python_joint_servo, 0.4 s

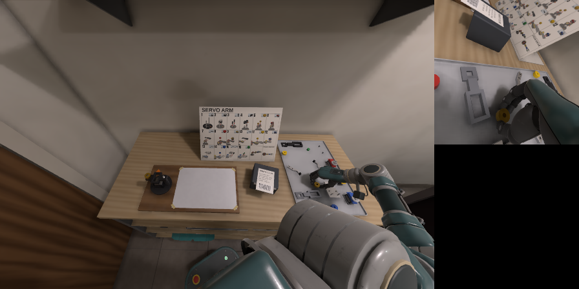R joints 136 138 -126 68 97 -70 -86, 148 -627 24, -1 0 -100, 95 32 -1, 19, tips 15 29 124, 24 63 125, 6 63 125, -10 40 63, -21 39 56. Torso joints 786. Base. Head -29 50. Camera 117 -44 703, 56 -31 -77, -49 -87 0
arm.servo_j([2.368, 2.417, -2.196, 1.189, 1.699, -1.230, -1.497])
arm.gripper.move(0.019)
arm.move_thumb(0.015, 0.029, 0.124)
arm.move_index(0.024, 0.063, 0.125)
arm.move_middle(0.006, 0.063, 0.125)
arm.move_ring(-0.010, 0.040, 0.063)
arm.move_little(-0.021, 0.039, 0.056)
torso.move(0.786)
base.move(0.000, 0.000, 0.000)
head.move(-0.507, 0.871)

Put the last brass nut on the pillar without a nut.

arm.servo_j([2.324, 2.416, -2.153, 1.246, 1.706, -1.246, -1.453])
arm.gripper.move(0.004)
arm.move_thumb(0.016, 0.037, 0.121)
arm.move_index(0.023, 0.057, 0.124)
arm.move_middle(0.006, 0.059, 0.123)
arm.move_ring(-0.010, 0.040, 0.059)
arm.move_little(-0.021, 0.040, 0.054)
head.move(-0.506, 0.872)
